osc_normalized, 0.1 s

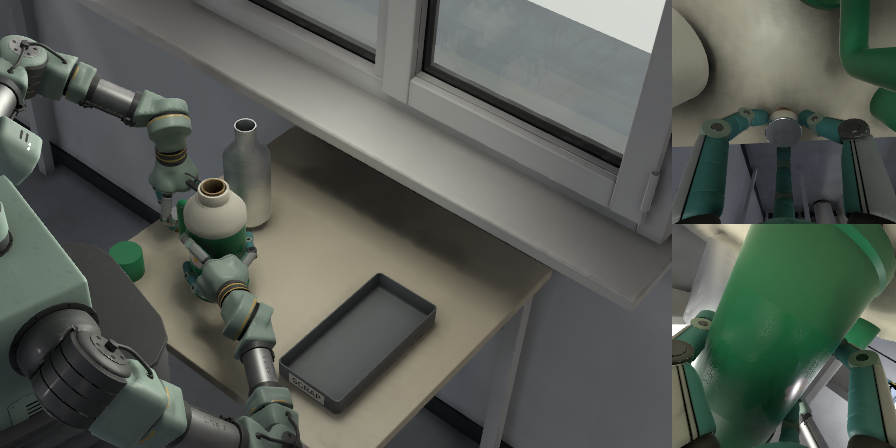R 445 176 96, 22 96 -18, -97 22 -1, 102, tips 0 -83 143, 30 37 148, -31 34 147. L 478 343 36, 0 0 -100, -77 -64 1, 40, tips 0 28 147, 25 -14 146, -24 -15 147. Base. Camera -228 -1083 1509, 44 57 -69, 80 -59 3

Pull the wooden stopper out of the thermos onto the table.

[0.000, 0.000, 0.000, 0.000, 0.000, 0.000, -0.22, 0.000, 0.000, 0.000, 0.000, 0.000, 0.000, 0.000, 0.000, 0.000, 0.001, -0.004, 0.026, 0.000, 0.000, 0.000, 0.21, 0.000, 0.055, 0.000, 0.053, -0.030, 0.001, -0.047, -0.021, 0.000, 0.000, 0.000, 0.000]
